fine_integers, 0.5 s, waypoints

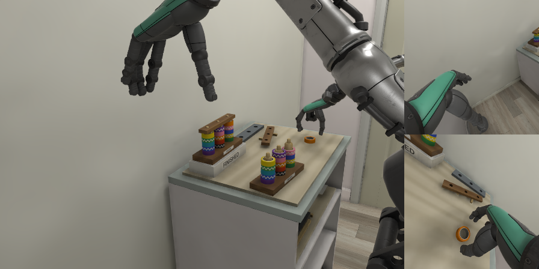R 444 -432 62, 1 -1 -100, 99 -12 1, 68, tips 15 5 125, 24 88 126, 7 88 126, -10 40 66, -22 39 60. L 405 436 422, 0 0 -100, -100 0 0, 96, tips 15 12 123, 21 -106 124, 4 -106 125, -13 -107 122, -28 -104 102. Base. Camera 105 811 532, 53 -77 -36, -83 -55 -5
44376,-43212,6233,23425,20772,-36,6794,1482,525,12460,2373,8809,12580,659,8828,12574,-1023,3988,6613,-2164,3867,5990,40549,43635,42188,-22201,22227,-34,9600,1510,1203,12308,2109,-10567,12423,399,-10621,12530,-1252,-10690,12154,-2811,-10440,10220,0,0,0

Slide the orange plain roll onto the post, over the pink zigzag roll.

44499,-43267,4109,23487,20826,-42,5805,1489,1083,12461,2371,8383,12579,657,8062,12578,-1026,3992,6609,-2138,3859,5992,40555,43658,42177,-22203,22229,-36,9600,1510,1203,12308,2109,-10567,12423,399,-10621,12530,-1252,-10690,12154,-2811,-10440,10220,3,1,1
